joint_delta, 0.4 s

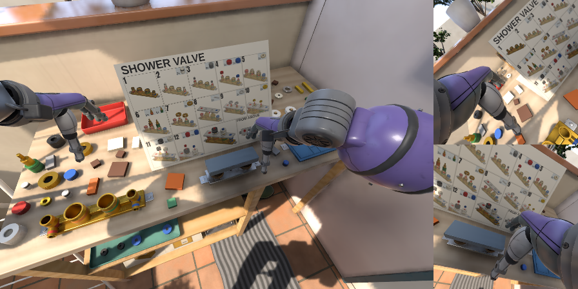R joints 79 51 -61 129 43 -79 64, 459 -108 97, -8 13 -99, 99 14 -6, 96, tips 15 -12 123, 24 105 124, 6 106 125, -10 40 66. L joints 79 83 -48 134 59 -71 53, 445 285 178, 0 0 -100, -100 0 0, 96, tips 15 12 123, 21 -106 124, 4 -106 125, -13 -107 122. Torso joints 393. Base. Head 0 52. Camera 174 0 486, 62 0 -78, 0 -100 0

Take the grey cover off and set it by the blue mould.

R596401393497462458483500t500500500i500500500m499500500r500500500 L500501501500501501500500 B500500500
